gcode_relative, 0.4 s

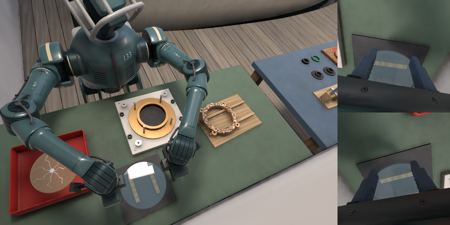R 582 -128 942, -1 6 -100, -100 3 1, 60. L 587 73 940, 0 -5 -100, 100 -4 1, 60. Base. Camera 740 -86 1652, -45 30 -84, 39 91 11

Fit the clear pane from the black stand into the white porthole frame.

T1 G91 G1 X0.5 Y1.5 Z-44.9
T2 G91 G1 X1.3 Y-1.4 Z-45.7
